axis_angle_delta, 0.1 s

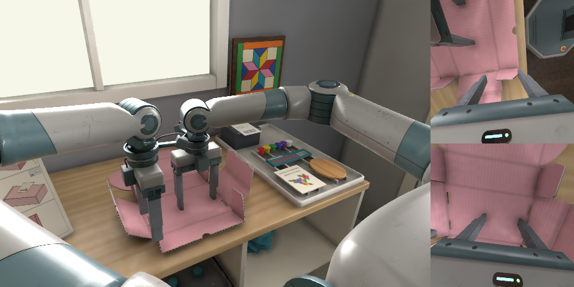R 612 26 15, 1 0 -100, -1 -100 0, 91. L 531 183 65, -1 0 -100, -100 1 1, 90. Base. Camera 13 301 534, 78 -43 -46, -48 -88 1

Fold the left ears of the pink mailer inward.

right position: 0.0 0.0 -1.5; rotation: -0.50 0.86 -0.07 0.2; gripper: 9.2
left position: 4.1 -0.2 1.6; rotation: 0.00 -0.94 0.33 0.5; gripper: 8.9
base: 0.0 0.0 0.0
